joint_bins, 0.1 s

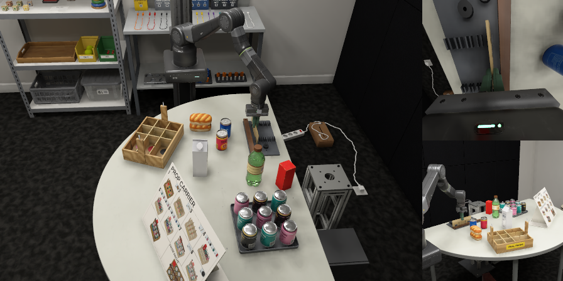R joints -34 69 54 0 57 38, 642 321 62, 0 1 -100, -7 -100 -1, 3. Torso joints 478. Base. Camera 2029 -117 1184, -75 11 -65, 13 99 2

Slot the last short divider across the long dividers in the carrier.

128 127 128 128 129 128 0 128 128 128 128
